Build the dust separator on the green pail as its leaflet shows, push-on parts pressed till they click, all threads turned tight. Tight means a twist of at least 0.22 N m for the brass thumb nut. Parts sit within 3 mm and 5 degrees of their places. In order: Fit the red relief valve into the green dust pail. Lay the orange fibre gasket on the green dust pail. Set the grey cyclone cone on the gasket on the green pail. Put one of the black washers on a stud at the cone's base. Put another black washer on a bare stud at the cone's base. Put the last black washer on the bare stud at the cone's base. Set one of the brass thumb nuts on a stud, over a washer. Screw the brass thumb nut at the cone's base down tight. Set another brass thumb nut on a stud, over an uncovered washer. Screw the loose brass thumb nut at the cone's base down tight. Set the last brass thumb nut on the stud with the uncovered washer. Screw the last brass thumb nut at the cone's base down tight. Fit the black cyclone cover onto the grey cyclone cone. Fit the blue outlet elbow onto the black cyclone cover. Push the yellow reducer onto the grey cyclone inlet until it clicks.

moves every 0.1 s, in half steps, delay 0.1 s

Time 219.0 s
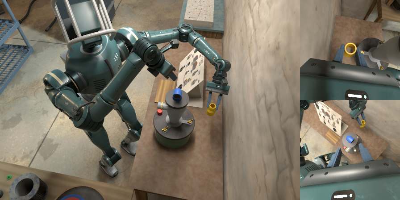C552 R520656404541584534563500423054e448655352 L579729413480574436405500530032e549683511

B495496510
B488489527
B480481544
B474476556
B473475560
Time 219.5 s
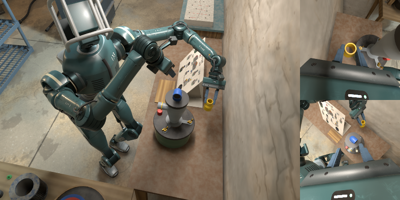C552 R518656411539584537569501427054e449655353 L576729424485574435403500523032e539683520

R500500500 B475477556
B480481545
B487488529
B494495513
B492496514
